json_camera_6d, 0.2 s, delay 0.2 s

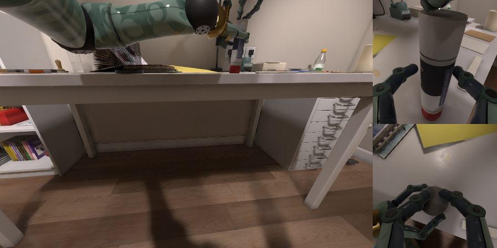R 156 -299 346, -34 40 85, 89 -16 43, 7, tips 0 -9 97, 0 9 97. L 152 -242 367, 71 -13 69, 70 28 -66, 34, tips 0 23 97, 0 -22 97. Head 39 23. Camera 757, 0 -92 -39
{"right": {"position": [0.156, -0.299, 0.346], "rotation": [-0.310, -0.901, 0.305, 0.889, -0.161, 0.429], "gripper": 0.007, "thumb": [0.000, -0.009, 0.097], "index": [0.000, 0.009, 0.097]}, "left": {"position": [0.152, -0.242, 0.367], "rotation": [0.110, -0.951, -0.289, 0.696, 0.281, -0.661], "gripper": 0.034, "thumb": [0.000, 0.023, 0.097], "index": [0.000, -0.022, 0.097]}, "head": [0.676, 0.400]}

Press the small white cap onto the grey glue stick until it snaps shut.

{"right": {"position": [0.155, -0.287, 0.353], "rotation": [-0.310, -0.900, 0.307, 0.889, -0.160, 0.430], "gripper": 0.007, "thumb": [0.000, -0.010, 0.096], "index": [0.000, 0.009, 0.097]}, "left": {"position": [0.152, -0.243, 0.366], "rotation": [0.110, -0.951, -0.288, 0.696, 0.280, -0.661], "gripper": 0.034, "thumb": [0.000, 0.023, 0.097], "index": [0.000, -0.023, 0.097]}, "head": [0.676, 0.399]}
